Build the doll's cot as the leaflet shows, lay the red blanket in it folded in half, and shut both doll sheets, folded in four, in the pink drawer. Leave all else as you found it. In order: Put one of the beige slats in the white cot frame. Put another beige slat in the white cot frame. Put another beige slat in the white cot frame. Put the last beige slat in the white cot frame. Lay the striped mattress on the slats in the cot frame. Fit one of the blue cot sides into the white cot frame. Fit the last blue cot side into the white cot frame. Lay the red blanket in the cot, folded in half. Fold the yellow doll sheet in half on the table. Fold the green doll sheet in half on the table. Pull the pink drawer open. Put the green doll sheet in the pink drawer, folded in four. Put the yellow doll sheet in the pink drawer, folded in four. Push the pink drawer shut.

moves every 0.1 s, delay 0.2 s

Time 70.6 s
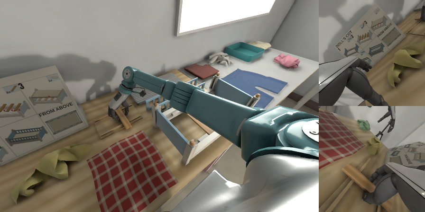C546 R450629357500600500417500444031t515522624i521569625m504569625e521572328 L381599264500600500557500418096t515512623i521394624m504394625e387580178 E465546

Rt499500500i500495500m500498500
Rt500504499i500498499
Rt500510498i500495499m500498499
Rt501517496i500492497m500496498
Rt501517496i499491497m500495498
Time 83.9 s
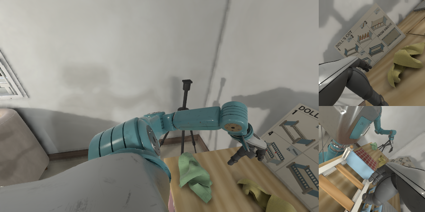C531 R596588152500600500482500598037t515521624i521572625m504573625e541558103 L577604324500600500402500482096t515512623i521394624m504394625e496585353 E579531

E365496
E349495
E336494
E327494
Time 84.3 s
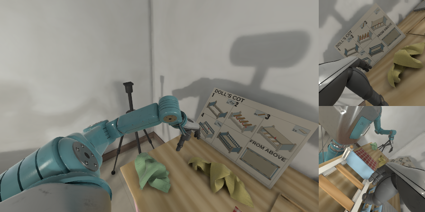C530 R622589210500600500436500577037t515521624i521572625m504573625e598558140 L521604350500600500423500436096t515512623i521394624m504394625e436586336 E550530

E321494
E319494
E320494
E325494
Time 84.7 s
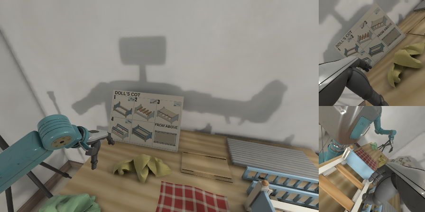C529 R609589288500600500403500523037t515521624i521572625m504573625e632558218 L444605339500600500477500403096t515512623i521394624m504394625e384586277 E513529

E333494
E345494
E359495
E377496
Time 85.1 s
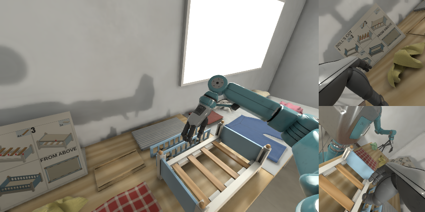C527 R524590352500600500420500439037t515521624i521572625m504573625e592559325 L379605257500600500561500421096t515512623i521394624m504394625e390587171 E462527

E397497
E419497
E442498
E466499
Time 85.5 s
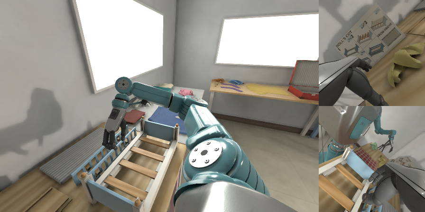C526 R459590348500600500461500408037t515521624i521572625m504573625e531559359 L382606193500600500592500462096t515512623i521394624m504394625e434587124 E432526

hold
hold
hold
hold
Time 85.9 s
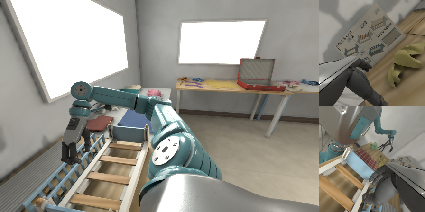C526 R431590335500600500485500401037t515521624i521572625m504573625e499560363 L394606166500600500599500486096t515512623i521394624m504394625e462587112 E418526

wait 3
E512503
E535510
E566518
E597527
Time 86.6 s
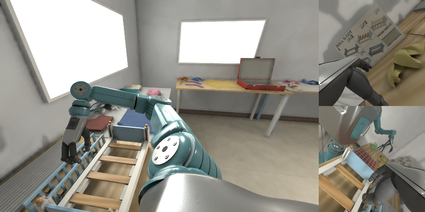C526 R433590336500600500484500401037t515521624i521572625m504573625e501559363 L393606167500600500599500484096t515512623i521394624m504394625e460587112 E418526

E623534
E642539
E652542
E654542
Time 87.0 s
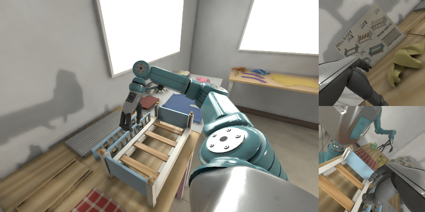C532 R473588353500600500451500413037t515521624i521572625m504573625e546557355 L378604208500600500587500451096t515512623i521394624m504394625e422585133 E439532

E646540
E629536
E605529
E574520
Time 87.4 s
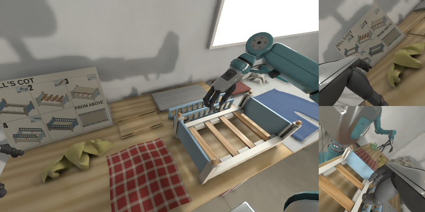C544 R563584338500600500405500469037t515521624i521572625m504573625e618553290 L395600296500600500531500405096t515512623i521394624m504394625e377581212 E481544

hold
hold
hold
hold
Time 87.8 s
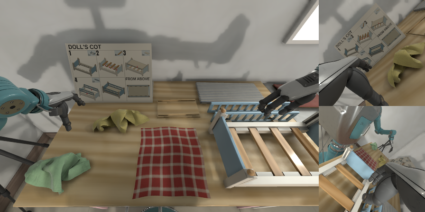C549 R593583314500600500400500500037t515521624i521572625m504573625e631552251 L420598326500600500500500400096t515512623i521394624m504394625e377580251 E499548

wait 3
B500499500
B500494500
B500485500
B500475500
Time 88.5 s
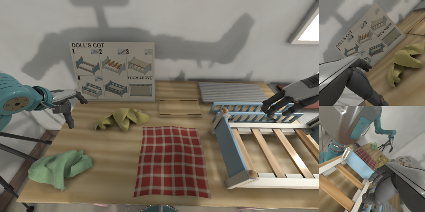C549 R594582313500600500400500501037t515521624i521572625m504573625e631552250 L421598327500600500499500400096t515512623i521394624m504394625e377580253 E500549

B500465499
B500457499
B500450499
B500444499
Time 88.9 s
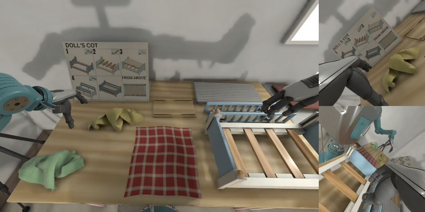C549 R594582313500600500400500501037t515521624i521572625m504573625e631552250 L422598327500600500499500400096t515512623i521394624m504394625e377580253 E500549

B500440499
B500436499
B500434499
B500433499
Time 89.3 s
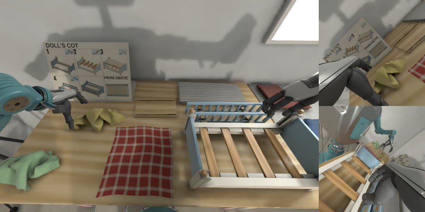C549 R594582313500600500400500501037t515521624i521572625m504573625e631552250 L421598327500600500499500400096t515512623i521394624m504394625e377580253 E500549

B500434499
B500436499
B500439499
B500443499
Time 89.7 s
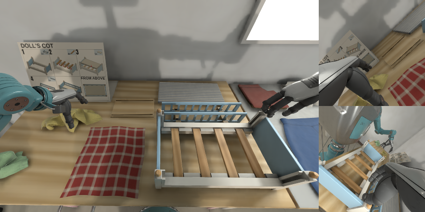C549 R594583313500600500400500501037t515521624i521572625m504573625e631552250 L421598327500600500499500400096t515512623i521394624m504394625e377580253 E500549

B500449500
B500457500
B500465499
B500473499
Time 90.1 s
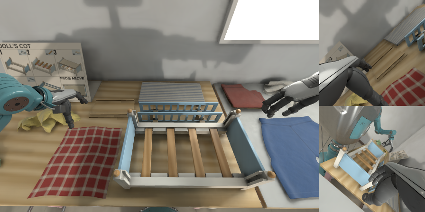C549 R594583313500600500400500501037t515521624i521572625m504573625e631552250 L421598327500600500499500400096t515512623i521394624m504394625e376580253 E500549

B500482500
B500491500
hold
hold
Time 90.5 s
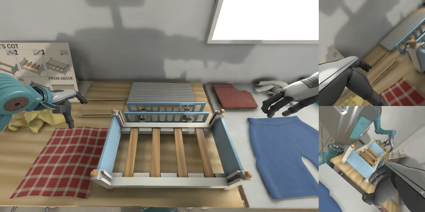C549 R594583313500600500400500501037t515521624i521572625m504573625e630552250 L421598327499600500499500400096t515512623i521394624m504394625e376580253 E500549

hold
hold
R495499509500507500500t500499500i500502500m500501500 L504494510
R489498519500514500500t500493500i500507500m500507500 L508487521500501500500
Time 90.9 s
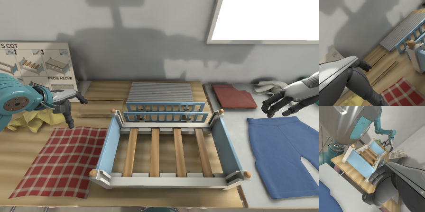C549 R594582313500600500400500501037t515521624i521572625m504573625e631552250 L421598327500600500499500400096t515512623i521394624m504394625e377580253 E500549

R486499524500516500500t500488500i500513500m500513500 L510485526
R487499524500517500500t500483500i500516500m500517500 L510485526
R487498523501517500500t500482500i500518500m500518500 L510485525
R487498523501517500500t500484501i500518500m500518500 L511486525500501500500
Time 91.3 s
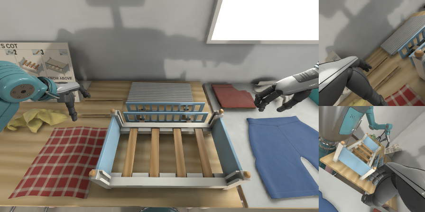C549 R590582319500600499401500517049t515515624i521579625m504579626e630553253 L424594334500600500498500400096t515512623i521394624m504394625e381580261 E500549

R487498523501517500500t500483499m500516500 L513489525
R486498523500516500500i500508499 L514490524501501500500
R487498523500516500500i500504498 L516492523
R487499523501517500500 L517495523
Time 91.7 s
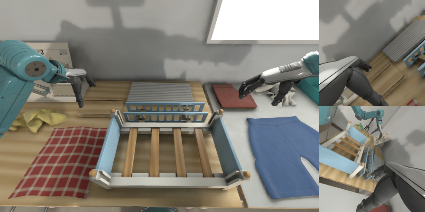C549 R585581329500600500409500541093t515494625i522602625m504601626e627555258 L429588344500600499498499400096t515512623i521394624m504394625e388578273 E500549

R486499522501517500500 L519497523
R485499521501516500500 L520498522
R485499521501516500500 L521500522501501500500
R484500522500517500500 L522501521
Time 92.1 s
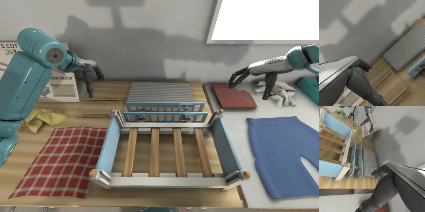C549 R579581339500600500421500562096t515488623i521602625m504606626e624557264 L436586354500600499497499400096t515512623i521394624m504394625e396577283 E500549

R480502524500517500500 L522501521
R476503526501517500500 L522501521
R473504526501517500500 L522502521500501500500
R472505525500516500500 L522502521
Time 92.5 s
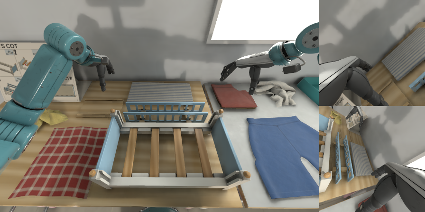C549 R572581348500600499439501579096t515488623i521602625m504606626e619558272 L445586363500600500496500400096t515512623i521394624m504394625e406575290 E500549

R471506524500516500500 L522502521
R471506524501517500500e475500523 L522503521
R470506524501517500500 L521506520
R471506525501517500500 L519509518
